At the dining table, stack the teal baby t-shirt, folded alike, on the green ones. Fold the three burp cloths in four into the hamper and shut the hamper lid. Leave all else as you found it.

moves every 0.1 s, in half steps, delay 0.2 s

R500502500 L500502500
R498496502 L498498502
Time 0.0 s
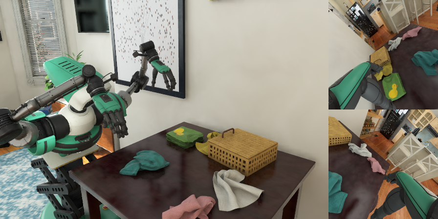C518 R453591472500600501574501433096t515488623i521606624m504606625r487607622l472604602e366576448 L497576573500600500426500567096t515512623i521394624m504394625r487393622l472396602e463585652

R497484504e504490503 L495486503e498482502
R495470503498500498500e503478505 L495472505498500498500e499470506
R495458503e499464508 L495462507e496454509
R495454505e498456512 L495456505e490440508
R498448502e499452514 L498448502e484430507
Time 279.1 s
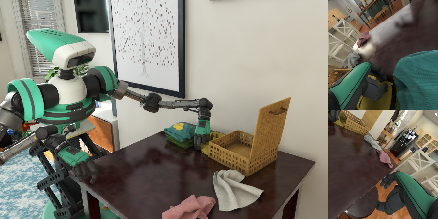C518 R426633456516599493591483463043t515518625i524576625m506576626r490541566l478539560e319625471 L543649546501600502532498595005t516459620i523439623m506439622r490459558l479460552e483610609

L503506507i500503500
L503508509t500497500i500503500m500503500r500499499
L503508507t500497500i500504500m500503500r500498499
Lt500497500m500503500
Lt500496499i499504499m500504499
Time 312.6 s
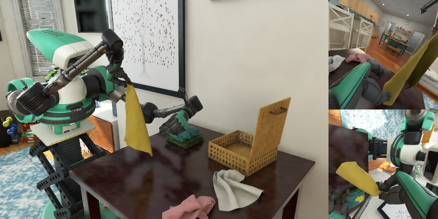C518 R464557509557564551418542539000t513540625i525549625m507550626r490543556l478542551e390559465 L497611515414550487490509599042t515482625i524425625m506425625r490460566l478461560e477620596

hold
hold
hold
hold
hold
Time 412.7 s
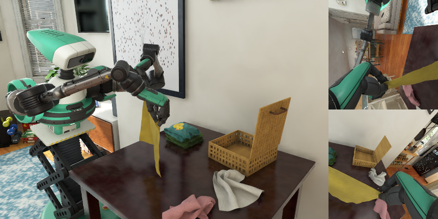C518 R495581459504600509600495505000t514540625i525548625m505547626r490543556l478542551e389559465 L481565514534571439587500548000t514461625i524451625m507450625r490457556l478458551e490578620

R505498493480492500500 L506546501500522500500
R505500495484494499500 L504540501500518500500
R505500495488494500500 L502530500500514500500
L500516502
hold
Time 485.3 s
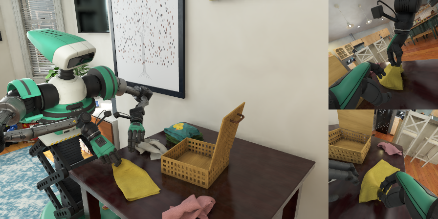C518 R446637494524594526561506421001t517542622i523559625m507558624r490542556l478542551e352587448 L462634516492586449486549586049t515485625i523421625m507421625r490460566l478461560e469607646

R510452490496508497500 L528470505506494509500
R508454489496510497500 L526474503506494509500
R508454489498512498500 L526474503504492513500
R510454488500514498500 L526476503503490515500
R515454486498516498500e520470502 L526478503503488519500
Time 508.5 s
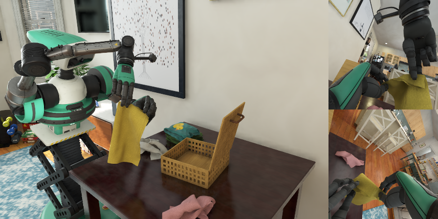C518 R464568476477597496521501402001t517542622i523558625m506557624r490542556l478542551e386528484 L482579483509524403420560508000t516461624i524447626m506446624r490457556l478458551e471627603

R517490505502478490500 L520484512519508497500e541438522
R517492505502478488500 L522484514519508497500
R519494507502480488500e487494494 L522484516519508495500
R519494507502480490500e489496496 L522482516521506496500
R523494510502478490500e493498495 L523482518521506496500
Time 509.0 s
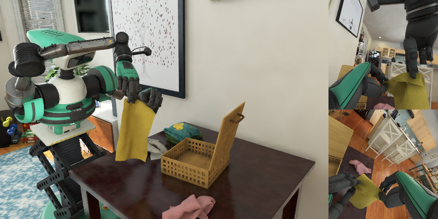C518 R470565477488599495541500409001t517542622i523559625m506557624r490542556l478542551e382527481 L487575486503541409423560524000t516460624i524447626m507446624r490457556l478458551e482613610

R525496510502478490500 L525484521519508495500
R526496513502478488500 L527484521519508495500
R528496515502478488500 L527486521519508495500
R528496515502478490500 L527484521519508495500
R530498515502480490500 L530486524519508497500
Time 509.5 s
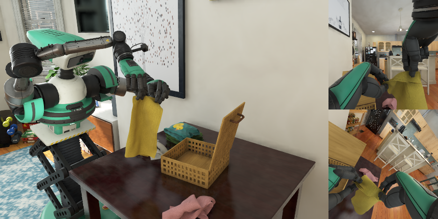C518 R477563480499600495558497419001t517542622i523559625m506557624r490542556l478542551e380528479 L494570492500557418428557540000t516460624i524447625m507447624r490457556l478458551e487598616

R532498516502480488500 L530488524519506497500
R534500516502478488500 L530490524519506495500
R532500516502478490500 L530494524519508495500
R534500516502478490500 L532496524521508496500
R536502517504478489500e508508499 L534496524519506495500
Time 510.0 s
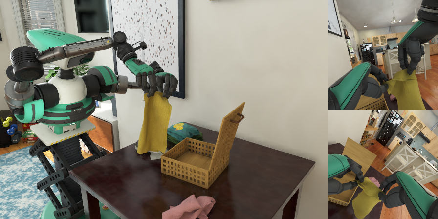C518 R486562484509600498573492432001t517542622i523559625m506557624r490542556l478542551e382530477 L502567499497571430433551554000t516460624i524447625m507447624r490457556l478458551e488589621

R538504517504478489500 L537498523519506495500
R540506517502478488500 L537498523519508495500
R541506520502478488500 L539496523519508495500
R543508520502480488500 L540498525519506497500
R545508520502480488500 L542500526519506495500
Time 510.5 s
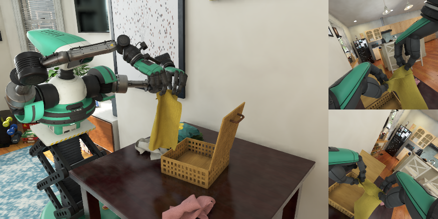C518 R497562489519598504585486449001t518542622i523559625m506557624r490542556l478542551e385534476 L512566506496583444440542568000t516460624i524447625m507447624r490457556l478458551e489585621

R547510521502478490500 L544500524519508495500
R547510521502478490500 L542500524519508495500
R543510520502482490500 L540500524517506497500
R538510517502484490500 L535500520515504497500
R530508514501488492500e518512513 L526500515513504496500
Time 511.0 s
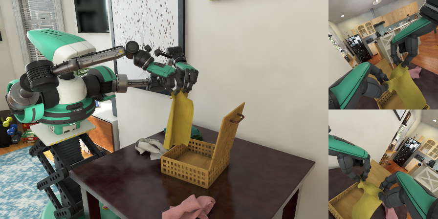C518 R510564495526596510591479466001t518542622i523559625m506557624r490542556l478542551e392541477 L523566513495592460446531578000t516460624i524447625m507447624r490457556l478458551e490581616

R519506509501492494500 L517500509509502497500
L507500505
hold
hold
R500502500
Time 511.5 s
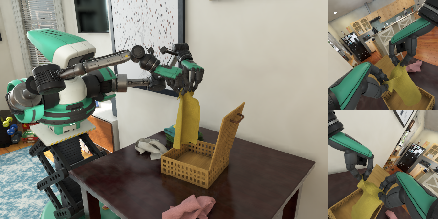C518 R516566498530594513593474473001t518542622i523559625m506557624r490542556l478542551e397545480 L529566517496595468448526582000t516460624i524447625m507447624r490457556l478458551e491579613

R500502500
hold
hold
hold
hold
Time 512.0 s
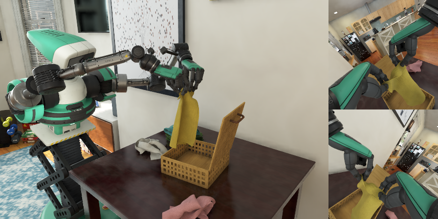C518 R516566498530594513593474473001t518542622i523559625m506557624r490542556l478542551e397545480 L529566517496595468448526582000t516460624i524447625m507447624r490457556l478458551e491579613

hold
hold
hold
hold
hold
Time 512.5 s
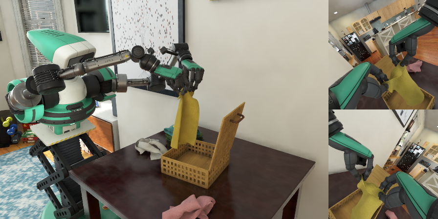C518 R516566498530594513593474473001t518542622i523559625m506557624r490542556l478542551e397545480 L529565517496595468448526582000t516460624i524447625m507447624r490457556l478458551e491579613

hold
hold
hold
hold
hold
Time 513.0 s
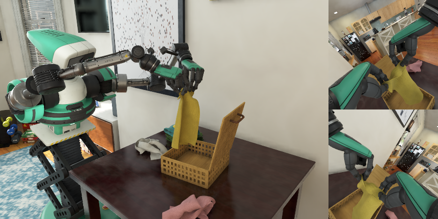C518 R516566498530594513593474473001t518542622i523559625m506557624r490542556l478542551e397545480 L529565517496595468448526582000t516460624i524447625m507447624r490457556l478458551e491579613

hold
hold
hold
hold
hold
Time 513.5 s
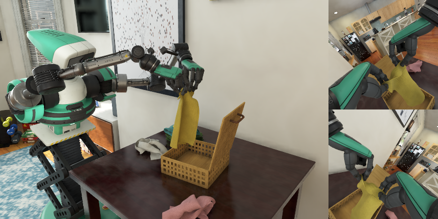C518 R516566498530594513593474473001t518542622i523559625m506557624r490542556l478542551e397545480 L529565517496595468448526582000t516460624i524447625m507447624r490457556l478458551e491579613

hold
hold
R500502502498500500500 L500502500504500501500
L500502500506500501500
R498502502496500497500 L500502498509498504500
R496504499495502495500 L502502498513496504500
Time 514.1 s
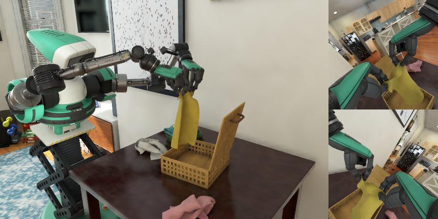C518 R516566498530594513593474473001t518542622i523559625m506557624r490542556l478542551e397545480 L529566517496595469448525582000t516460624i524447625m507447624r490457556l478458551e491578613

R496508499495502495500 L501502496515498505500
R498510502495502495500 L500502498515498505500
R498510500495502495500 L500504498515496505500m499505498
R498512500495502495500 L500504498515496505500
R498512502493502495500 L502504498517496505500
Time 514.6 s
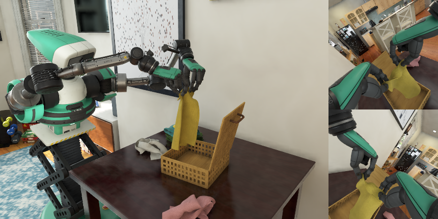C518 R516566498533594509592470473001t518542622i523559625m506557624r490542556l478542551e395544478 L529566516493597479446514583000t516460624i524447625m507447624r490457556l478458551e492575606

R498514502492502497500 L500504498517496505500
R498514502492504499500 L498506500516494503500
R498516502490508498500 L498510500514492499500
R497520504490510500500 L498512500513492496500
R497522504490510500500e503484517 L500514500513492496500
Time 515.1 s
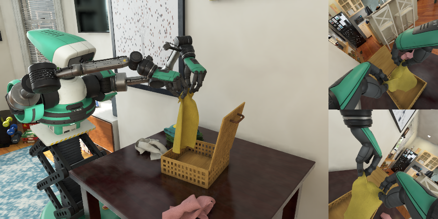C518 R516570498537593502589465473001t518542622i523559625m506557624r490542556l478542551e394543478 L529567516488599494442497581000t516461624i524447625m506447624r490457556l478458551e492570599

R498522502488510500500 L498514500513492496500e497484491
R498522502490508500500 L498516500513492496500
R498518502492506501500 L498514502509494497500
R498516502494506501500 L498512502507496497500
hold
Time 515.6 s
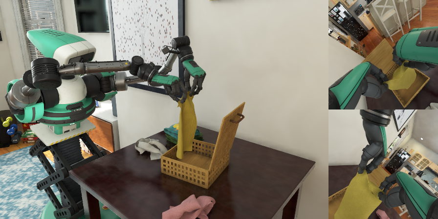C518 R515575498537592489587461469001t518542622i523559625m506557624r490542556l478542551e395540481 L529570517491599506435490576000t516461624i524447625m506447624r490457556l478458551e491568597

L498502500
R498502500
hold
hold
hold
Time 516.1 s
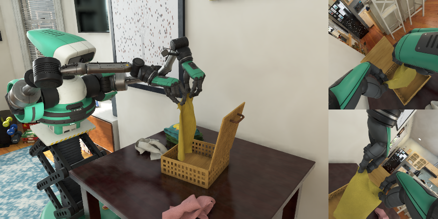C518 R515577498536592486586461468001t518542622i523559625m506557624r490542556l478542551e395540482 L529571517492599509434488574000t516461624i524447625m506447624r490457556l478458551e491568596

hold
hold
hold
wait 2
R494506509 L499506508
R491512517 L498510514502500502500
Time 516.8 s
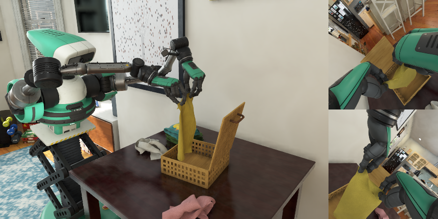C518 R515577498536592486586461468001t518542622i523559625m506557624r490542556l478542551e395540482 L529571517492599509434488574000t516461624i524447625m506447624r490457556l478458551e491568596

R488516524502500502500 L496514520
R487520526 L494516521502500502500
R489524527502500502500 L496522520
R490528525 L499526518504500503500
R493530519502500502500 L501528514
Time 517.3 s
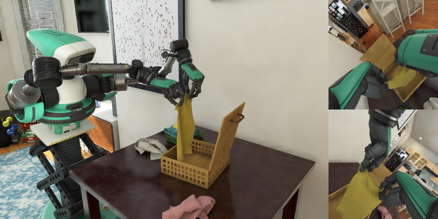C518 R513580503536593487587462467001t518542622i523559625m506557624r490542556l478542551e395540482 L528574521491599510434487574000t516461624i524447625m506447624r490457556l478458551e492570600

R498532512 L503530509502498502500
R501534504500500502500e509506506 L504532503
R504534499500500502500e505504505 L504534499502500500500
R509532494e506510501 L509534494
R512532488e511524494 L512532490
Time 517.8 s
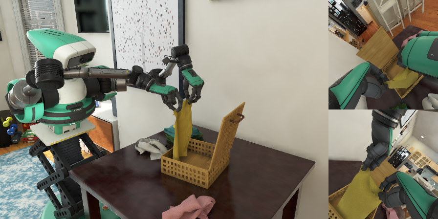C518 R511588507534593487587464467000t518542622i523559625m506557624r490542556l478542551e397541483 L529581523489599511433484573000t516461624i524447625m506447624r490457556l478458551e492574604

R517528485e514538488 L515528486
R522524482e512542488 L517524485
R524524478e516540493 L519522483
R526522478e515542497 L519520483e499496484
R524520480e513538498 L519520483498500500500
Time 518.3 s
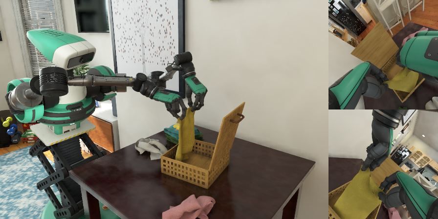C518 R515595504533593487587464467000t518542622i523559625m506557624r490542556l478542551e400549481 L532589521489599512434484573000t516461624i524447625m506447624r490457556l478458551e492576602

R520522481498500498500e513540498 L517522485
R520526481499500496500e513540498 L517528485498500498500
R522526480499500496500e510538500 L519528483496500497500
R519522483e508538501 L517524485496500497500
R515520486498500498500e506538501 L515522486
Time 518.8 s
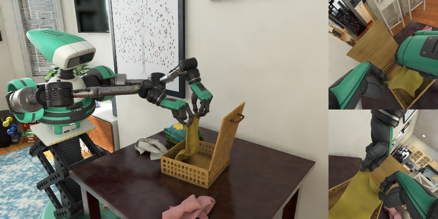C518 R522601498534593487587463467000t518542622i523559625m506557624r490542556l478542551e404561481 L537595516489599511434484573000t516461624i524447625m506447624r490457556l478458551e492577598

R512516488e506528503 L510518490498500498500
R510514490498500498500e504518503 L508514491
R505508495 L505508497
hold
R498502502
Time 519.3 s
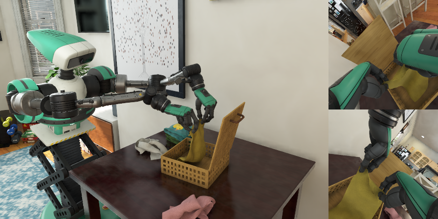C518 R526606494536592486586462467000t518542622i523559625m506557624r490542556l478542551e406570481 L542600512491599509433487573000t516461624i524447625m506447624r490457556l478458551e492579595

hold
hold
hold
hold
hold
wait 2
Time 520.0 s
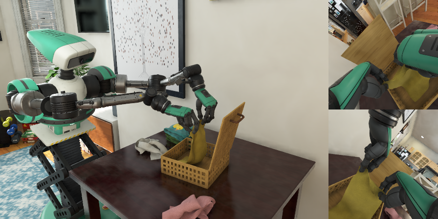C518 R527606494536592486586461467000t518542622i523559625m506557624r490542556l478542551e406571481 L542600512491599509433487573000t516461624i524447625m506447624r490457556l478458551e492579595

R495494503500502500500 L497494504
R493486507502504500500 L493486507
R488480510502508500500 L488478510502500500500
R483476513502510502500 L486474512502500502500
R483474517501510504500 L485472514502500502500
R483474517501512504500 L485470514504500503500
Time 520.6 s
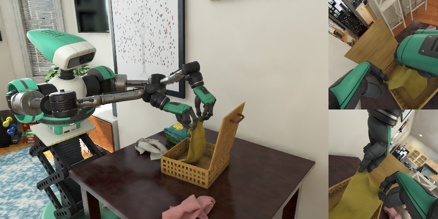C518 R525603495536592486585462464000t518542622i523559625m506557624r490542556l478542551e406569481 L540598513491599510433487573000t516461624i524447625m506447624r490457556l478458551e492578596

R483474517502512502500 L485472514
R481474517502512502500 L486474512502500502500
R481476515501512504500 L486476512504500503500
R483478515501514504500 L486478512506500503500
R485482516503516505500 L488480510505500505500
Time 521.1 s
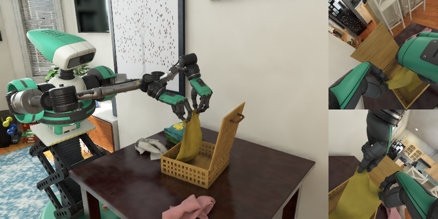C518 R520595500531594483581465453000t518542622i523559625m506557624r490542556l478542551e406564483 L536589517489599512434484573000t516461624i524447625m506447624r490457556l478458551e492575597

R485482516503516505500 L490482508505500505500
R483484515503516505500 L488484508505500505500
R483484513503516505500e504480521 L488486508505500505500
R485486514502514502500e506480521 L491486506505500505500
R488490512502514502500e504482521 L493488507505502505500
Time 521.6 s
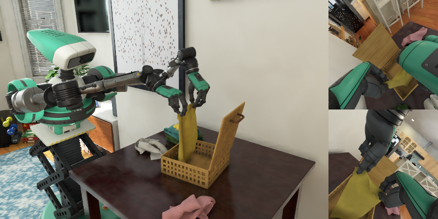C518 R515589504524595482575470441000t518542622i523559625m506557624r490542556l478542551e408561488 L533583520485597517434477572000t516461624i524447625m506447624r490457556l478458551e492572596

R490494508502512502500e505486519 L493494505
R493496505502508502500e504492513 L495498503504500503500
R495500503 L498500502
hold
hold
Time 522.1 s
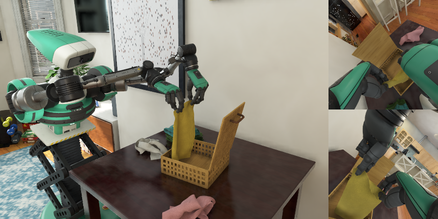C518 R513587506521596481569472433000t518542622i523559625m506557624r490542556l478542551e409557492 L531581521481596520436473572000t516461624i524447625m506447624r490457556l478458551e491570594

hold
hold
hold
hold
hold
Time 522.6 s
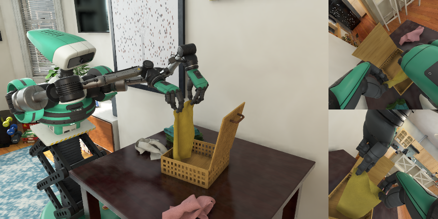C518 R513587506520596481569473433000t518542622i523559625m506557624r490542556l478542551e409557492 L531581521481596520436472571000t516461624i524447625m506447624r490457556l478458551e491570594

hold
hold
hold
hold
hold
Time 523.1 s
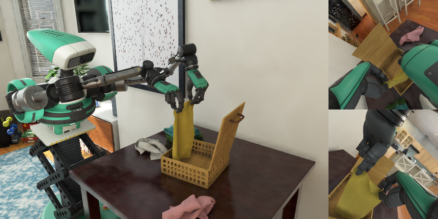C518 R513587506520596481569473433000t518542622i523559625m506557624r490543556l478542551e409557492 L531581521481596520436472571000t516461624i524447625m506447624r490457556l478458551e491570594

hold
hold
R487504502 L487504502
R477506502 L475506504
R474510499 L471508503
R476514498 L473514501
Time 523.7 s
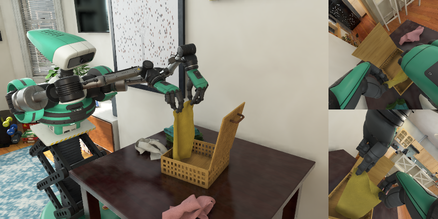C518 R512587506520596481569473433000t518542622i523559625m506557624r490542556l478542551e409557491 L530581521481596520436472571000t516461624i524447625m506447624r490457556l478458551e491570594

R487520496498500502500 L484522497500500500500
R499526494 L497524493
R512526488 L512526490
R523522484 L521524487498500500500
R529516485498500498500 L526516488498500498500
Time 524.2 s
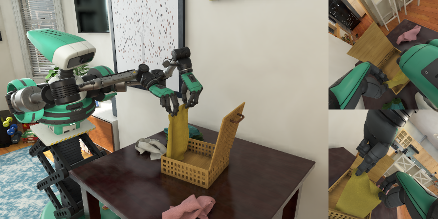C518 R507591506520596480569472434000t518542622i523559625m506557624r490543556l478542551e407559487 L525585521482596520436473571000t516461624i524447625m506447624r490457556l478458551e492573597

R532510490 L530510491499500496500e497490491
R536506492496500497500 L534506494497500495500
R538506493497500495500 L533506496496500497500
R538508493497500495500 L533508496496500497500
R536510490497500495500 L532508493496500497500
